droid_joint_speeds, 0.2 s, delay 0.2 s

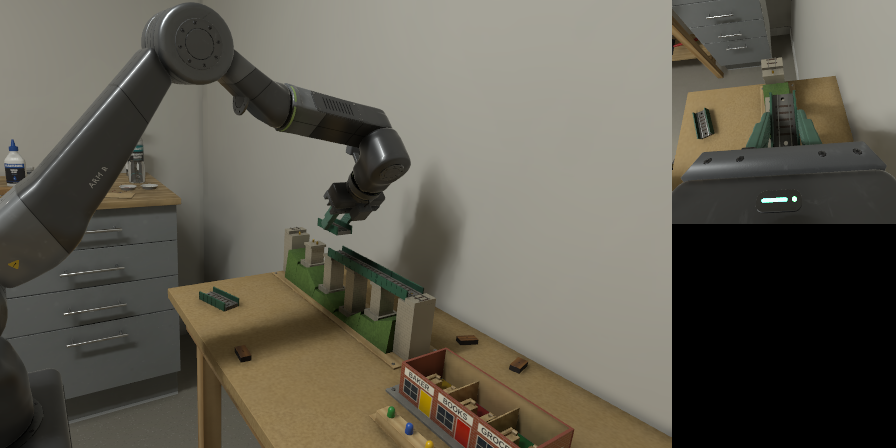R joints -2 49 50 44 80 -93, 702 134 167, 3 69 -72, 100 -4 0, 37. Torso joints 440. Base. Camera 159 -662 419, 55 80 -26, 83 -55 6

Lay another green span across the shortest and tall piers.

[-0.01, 0.02, 0.08, 0.00, -0.08, -0.09, 0.75, 0.000, 0.000, 0.000, 0.00]
